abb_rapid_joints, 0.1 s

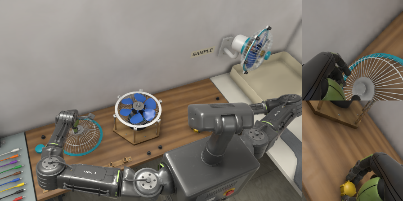R joints 82 74 -117 130 33 -39 54, 369 -232 18, 0 0 -100, 88 47 0, 26, tips 15 23 125, 24 65 126, 6 65 126, -10 40 66, -21 39 59. L joints 96 63 -112 87 82 -38 18, 567 362 93, 0 0 -100, -98 22 0, 25, tips 16 -19 107, 16 -75 108, 6 -43 74, -10 -40 66, -21 -39 59. Torso joints 404. Base. Camera -281 403 1222, 58 -31 -76, -41 -91 6
T_ROB_R: MoveAbsJ [82.3,74.2,-116.7,130.1,32.6,-38.6,54.5], vmax, fine, tool0;
T_ROB_R: g_MoveTo 26.1;
T_ROB_R: Set_thumb [14.8,23.4,124.8];
T_ROB_R: Set_index [23.6,64.6,125.7];
T_ROB_R: Set_middle [6.0,64.5,125.6];
T_ROB_R: Set_ring [-9.7,40.2,66.4];
T_ROB_R: Set_little [-21.1,39.4,59.1];
T_ROB_L: MoveAbsJ [95.6,62.9,-111.6,87.5,82.4,-37.6,17.7], vmax, fine, tool0;
T_ROB_L: g_MoveTo 25.3;
T_ROB_L: Set_thumb [16.3,-18.9,106.6];
T_ROB_L: Set_index [16.5,-75.0,107.7];
T_ROB_L: Set_middle [6.2,-43.4,74.4];
T_ROB_L: Set_ring [-10.0,-40.1,65.8];
T_ROB_L: Set_little [-21.4,-39.1,59.4];
Set_torso [404.4];
Set_base [0.0,0.0,0.0];

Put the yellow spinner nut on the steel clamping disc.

T_ROB_R: MoveAbsJ [89.1,73.6,-119.0,132.1,37.3,-41.0,53.7], vmax, fine, tool0;
T_ROB_R: g_MoveTo 8.6;
T_ROB_R: Set_thumb [16.8,46.4,117.8];
T_ROB_R: Set_index [22.6,55.6,122.7];
T_ROB_R: Set_middle [6.0,57.5,121.6];
T_ROB_R: Set_ring [-9.7,40.2,63.5];
T_ROB_R: Set_little [-21.1,39.5,56.1];
T_ROB_L: g_MoveTo 25.6;
T_ROB_L: Set_thumb [15.9,-18.4,106.6];
T_ROB_L: Set_index [16.5,-75.2,107.7];
T_ROB_L: Set_middle [6.0,-43.5,74.6];
T_ROB_L: Set_ring [-10.1,-40.4,66.5];
T_ROB_L: Set_little [-21.1,-39.1,60.1];
